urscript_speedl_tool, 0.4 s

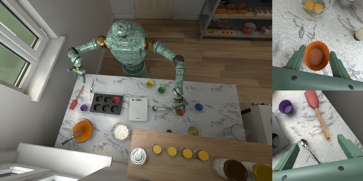R -615 1042 573, -23 86 -45, -88 1 47, 91. L 284 1119 263, 20 78 -59, -94 -2 -34, 56. Base. Camera 2055, -8 92 39, 100 8 0

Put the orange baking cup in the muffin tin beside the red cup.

speedl(in_tool([0.000, 0.000, 0.000, 0.00, 0.00, 0.00]), a=5) # right
rq_move(44) # right
speedl(in_tool([-0.062, 0.185, -0.108, -0.23, 0.00, 0.27]), a=5) # left
rq_move(127) # left
set_base([0.000, 0.000, 0.000])
